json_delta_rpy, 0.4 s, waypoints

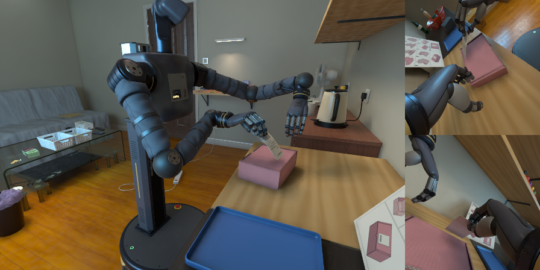R 489 19 917, 80 -8 -60, 60 -5 80, 0, tips 15 42 124, 21 54 125, 4 54 124, -12 50 121, -28 51 109. L 560 210 890, 0 11 -99, 1 99 11, 62, tips 15 -8 124, 21 -85 125, 4 -85 125, -12 -86 122, -28 -88 109. Base. Camera 683 -730 1154, -50 81 -31, 85 52 -1

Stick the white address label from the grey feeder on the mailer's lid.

{"right": {"position": {"x": -11.5, "y": 16.9, "z": -39.6}, "rotation": {"roll": -0.1, "pitch": -1.7, "yaw": 0.1}, "thumb": {"thumb_x": 0.6, "thumb_y": 6.5, "thumb_z": -2.6}, "index": {"index_x": -0.4, "index_y": -4.2, "index_z": -1.5}, "middle": {"middle_x": 0.2, "middle_y": -2.7, "middle_z": -1.4}, "ring": {"ring_x": -0.6, "ring_y": 0.6, "ring_z": 0.1}, "little": {"little_x": 0.0, "little_y": 0.4, "little_z": 0.0}}, "left": {"position": {"x": -8.5, "y": -52.3, "z": -6.5}, "rotation": {"roll": 2.2, "pitch": -0.1, "yaw": -1.1}, "thumb": {"thumb_x": 0.1, "thumb_y": -0.1, "thumb_z": 0.0}, "index": {"index_x": 0.0, "index_y": -0.2, "index_z": 0.0}, "middle": {"middle_x": 0.1, "middle_y": 0.2, "middle_z": -0.1}, "ring": {"ring_x": 0.0, "ring_y": -0.2, "ring_z": 0.0}}, "base": {"forward": 0.1, "left": 0.0, "turn_left": 0.0}}
